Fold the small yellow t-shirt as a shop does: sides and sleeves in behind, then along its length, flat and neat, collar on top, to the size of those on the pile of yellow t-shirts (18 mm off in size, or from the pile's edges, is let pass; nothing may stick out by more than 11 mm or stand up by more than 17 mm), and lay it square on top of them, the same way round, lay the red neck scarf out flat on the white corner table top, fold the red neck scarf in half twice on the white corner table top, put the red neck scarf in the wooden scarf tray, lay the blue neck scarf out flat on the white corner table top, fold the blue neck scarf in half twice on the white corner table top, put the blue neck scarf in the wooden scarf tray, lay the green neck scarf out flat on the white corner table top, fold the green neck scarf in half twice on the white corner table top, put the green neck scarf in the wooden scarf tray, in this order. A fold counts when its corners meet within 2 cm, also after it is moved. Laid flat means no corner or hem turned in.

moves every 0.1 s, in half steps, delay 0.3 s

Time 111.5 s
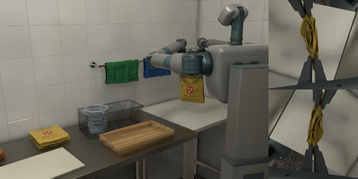C512 R621589753500599511549490587006e704536737 L591591770509599507451510414008e530545704

R514488471504466500500 L500488432502466498500e464492481
R514490471504466500500 L502490432502466498500e464478481
R512490471502466500500 L502490430502466498500e462476479
R510492471502466500500 L504492429502468498500
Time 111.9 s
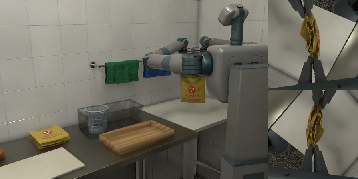C512 R624587749498599513532489594006e708535737 L591589761509599510468512406008e524547701

R508492471502468500500 L504492431502468498500
R506492471504468500500e514494497 L504494433502468498500
R506494471504470500500 L505496437502470500500
R506496473504470500500 L505496439502472500500
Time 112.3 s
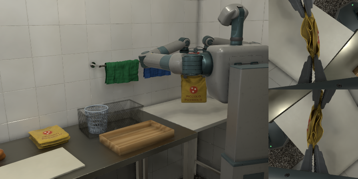C512 R626585745495599514514487598006e712535736 L592587750508599513486514402008e517544697

R506496475502472500500 L505496441502474500500e489484493
R504496478502474502500 L505496445502474500500e483470489
R502498478502478502500 L506496449502476500500e489468493
R500498480502480502500 L504498455502480500500e492482495
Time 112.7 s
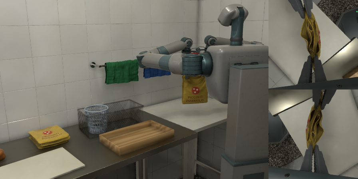C512 R626585741493599515499485599006e714534735 L592587741506599516501516401008e514543695

R501498484502486500500 L503498470500486500500e494490497
Le500498500
hold
R500498498 L500498496
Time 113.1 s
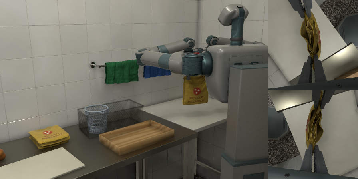C512 R627584738490598515484483597006e716534735 L593587732503598518517517403008e512539694

hold
L502498496
hold
hold
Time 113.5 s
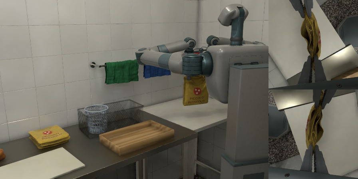C512 R627584737490598515480483597006e716534735 L593587730503598518520517403008e512538694

hold
hold
hold
hold
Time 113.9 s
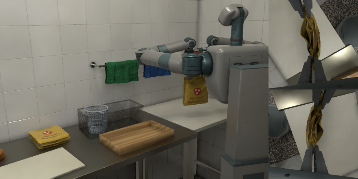C512 R627584737490598515480483597006e716534735 L593587730503598518520517403008e512538694

hold
hold
hold
B499503503
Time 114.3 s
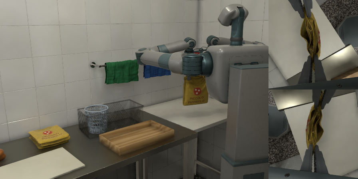C512 R627584737490598515480483597006e716534735 L593587730503598518520517403008e512538694

B496511513
B492524527
L489498493502500498500 B487536541
B482546553
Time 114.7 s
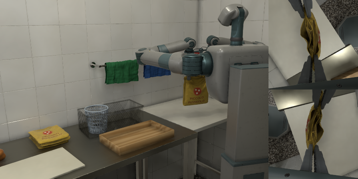C512 R627584737490598515480483597006e716534735 L593587730503598518520517403008e512538694

B478553562
B477558568
B476560570
L510496499 B476559569
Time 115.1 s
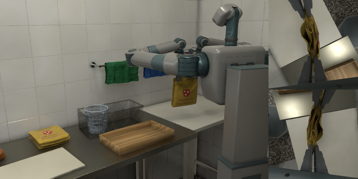C512 R600585728488598514470483594006e687534735 L567587717501598518531517406008e489538671

B477555565
B480548558
B484540548
B489529535
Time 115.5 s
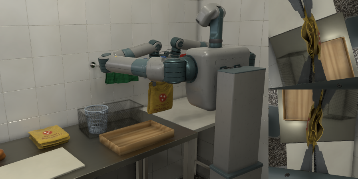C512 R558584705486598512453483587006e638534727 L527587688498598518547517413008e457538624

B494517521
B498507507
B501506500
B503513499
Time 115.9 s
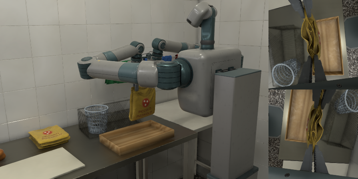C512 R523584676485598510439483578006e605534715 L496587655495598518561517422008e440538588

B503522500
B504531500
B505540500
B506547500
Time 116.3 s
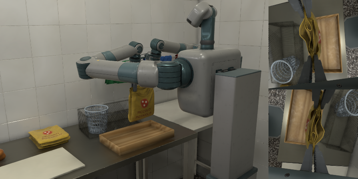C512 R521585676484598509439483577006e600534713 L494587654494598517561517423008e437538583

B506553499
B507557499
B508562499
B508565500
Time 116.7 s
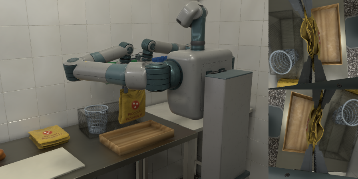C512 R505584665484598509438483577006e586534704 L479587643495598518562517423008e423538574

B508569500
B508571500
B509572500
B509572500
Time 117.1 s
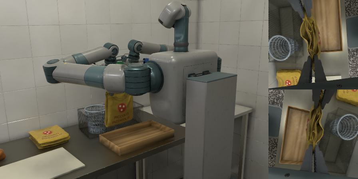C512 R485584652484598509439483577006e565534691 L458587631494598517561517423008e401538561

B509571500
B508568500
B508565500
B508561500
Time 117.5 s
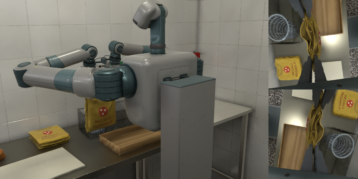C512 R458584635484598509439483577006e538534674 L431587614495598518561517423008e375538545

B507556500
B506550500
B505544500
B505536500
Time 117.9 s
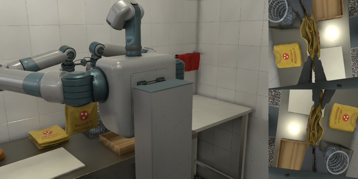C512 R434584621484598509439483577006e515534660 L407587599495598518561517423008e351538530

B504528500
B503521500
B501513500
hold
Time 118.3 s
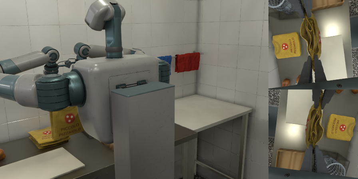C512 R417584610484598509439483577006e498534649 L390587589495598518561517423008e335538520

hold
hold
hold
hold
